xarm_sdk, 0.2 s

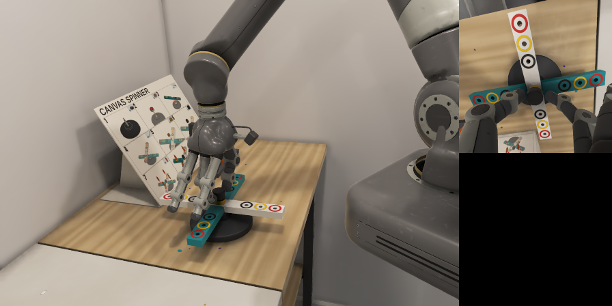R 481 174 98, 0 0 -100, -33 94 0, 37, tips 0 -32 176, 30 125 157, 0 29 178, -30 125 157. Base. Camera -157 606 508, 74 -55 -39, -61 -79 -6
arm.set_servo_cartesian([480.7, 174.0, 97.6, -179.8, -0.1, -160.6])
arm.set_gripper_position(207)
arm.move_thumb(0.0, -31.7, 176.0)
arm.move_index(30.3, 124.6, 157.2)
arm.move_middle(0.0, 28.6, 178.0)
arm.move_ring(-30.3, 124.6, 157.1)
base.move(0.0, 0.0, 0.0)

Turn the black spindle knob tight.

arm.set_servo_cartesian([481.1, 172.6, 97.5, -179.6, -0.5, -133.7])
arm.set_gripper_position(205)
arm.move_thumb(0.0, -31.0, 175.9)
arm.move_index(30.3, 124.9, 157.0)
arm.move_middle(0.0, 28.8, 177.9)
arm.move_ring(-30.3, 124.6, 157.3)
